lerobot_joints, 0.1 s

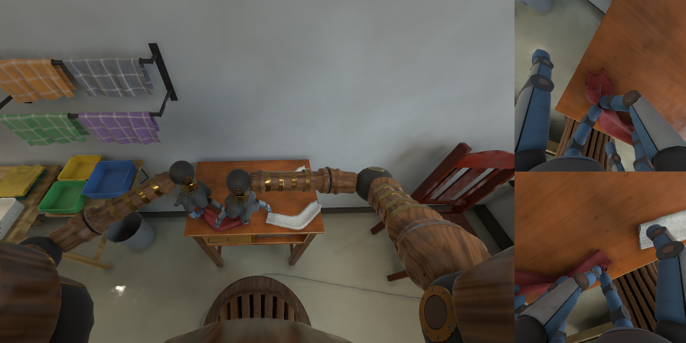R joints 25 55 -105 113 53 -92 -105, 443 54 45, 0 0 -100, -96 -29 0, 0, tips 0 -10 183, 115 0 177, 0 9 183, -115 0 177. L joints 73 53 -112 121 -132 93 43, 485 243 36, 0 0 -100, 98 -19 0, 1, tips 0 11 175, 122 0 175, 0 -9 173, -116 0 177. Torso joints 405. Base. Head 0 55. Camera 101 -7 861, 58 0 -81, 0 -100 0
{"right_j1.pos": 24.8, "right_j2.pos": 55.2, "right_j3.pos": -104.6, "right_j4.pos": 112.6, "right_j5.pos": 52.6, "right_j6.pos": -91.7, "right_j7.pos": -105.2, "right_grip.pos": 0, "right_thumb_x.pos": 0.0, "right_thumb_y.pos": -10.0, "right_thumb_z.pos": 183.3, "right_index_x.pos": 114.9, "right_index_y.pos": 0.0, "right_index_z.pos": 176.8, "right_middle_x.pos": 0.4, "right_middle_y.pos": 9.5, "right_middle_z.pos": 182.9, "right_ring_x.pos": -115.3, "right_ring_y.pos": -0.1, "right_ring_z.pos": 176.6, "left_j1.pos": 73.2, "left_j2.pos": 53.2, "left_j3.pos": -111.9, "left_j4.pos": 120.9, "left_j5.pos": -131.9, "left_j6.pos": 92.8, "left_j7.pos": 42.8, "left_grip.pos": 0, "left_thumb_x.pos": 0.0, "left_thumb_y.pos": 11.2, "left_thumb_z.pos": 174.6, "left_index_x.pos": 122.1, "left_index_y.pos": 0.0, "left_index_z.pos": 175.2, "left_middle_x.pos": -0.1, "left_middle_y.pos": -9.0, "left_middle_z.pos": 173.0, "left_ring_x.pos": -115.7, "left_ring_y.pos": 0.2, "left_ring_z.pos": 177.0, "t1.pos": 405.2, "forward.pos": 0.0, "left.pos": 0.0, "turn_left.pos": 0.0, "pan.pos": -0.1, "tilt.pos": 54.5}

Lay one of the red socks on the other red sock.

{"right_j1.pos": 25.0, "right_j2.pos": 54.9, "right_j3.pos": -105.1, "right_j4.pos": 111.3, "right_j5.pos": 52.1, "right_j6.pos": -90.6, "right_j7.pos": -106.1, "right_grip.pos": 0, "right_thumb_x.pos": 0.0, "right_thumb_y.pos": 11.8, "right_thumb_z.pos": 171.4, "right_index_x.pos": 115.0, "right_index_y.pos": 0.0, "right_index_z.pos": 176.8, "right_middle_x.pos": 0.2, "right_middle_y.pos": -16.1, "right_middle_z.pos": 167.9, "right_ring_x.pos": -116.1, "right_ring_y.pos": -0.1, "right_ring_z.pos": 176.4, "left_j1.pos": 72.7, "left_j2.pos": 52.8, "left_j3.pos": -112.2, "left_j4.pos": 119.4, "left_j5.pos": -132.5, "left_j6.pos": 91.8, "left_j7.pos": 42.3, "left_grip.pos": 0, "left_thumb_x.pos": 0.0, "left_thumb_y.pos": 7.8, "left_thumb_z.pos": 172.4, "left_index_x.pos": 127.8, "left_index_y.pos": 0.0, "left_index_z.pos": 171.2, "left_middle_x.pos": 0.0, "left_middle_y.pos": -3.6, "left_middle_z.pos": 169.6, "left_ring_x.pos": -116.0, "left_ring_y.pos": 0.1, "left_ring_z.pos": 177.1, "t1.pos": 405.9, "forward.pos": -0.1, "left.pos": 0.1, "turn_left.pos": 0.0, "pan.pos": -0.1, "tilt.pos": 54.5}
